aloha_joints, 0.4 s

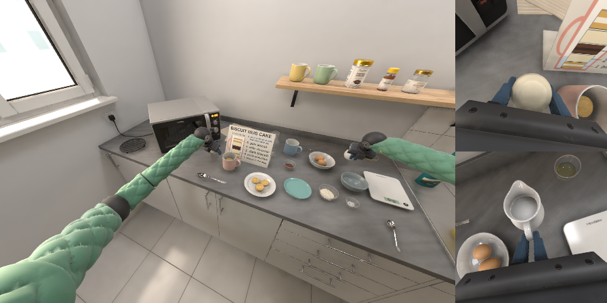R joints 59 75 -71 85 -120 58 51, 816 -768 999, 42 -26 -87, -53 -85 0, 11. L joints 48 24 -49 87 -135 75 9, 936 55 971, 42 -28 -87, -57 -82 -1, 61. Torso joints 820. Base. Head -1 38. Camera 153 -9 1591, 78 -2 -62, -2 -100 0
[0.845, 0.413, -0.848, 1.519, -2.362, 1.307, 0.151, 0.56, 1.036, 1.303, -1.233, 1.486, -2.101, 1.009, 0.888, 0.10, 0.820, 0.000, 0.000, 0.000, -0.023, 0.662]

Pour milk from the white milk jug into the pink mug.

[0.873, 0.466, -0.814, 1.646, -2.315, 1.414, 0.195, 0.47, 1.110, 1.323, -1.223, 1.623, -2.118, 1.141, 0.973, 0.00, 0.821, 0.000, 0.000, 0.000, -0.020, 0.661]
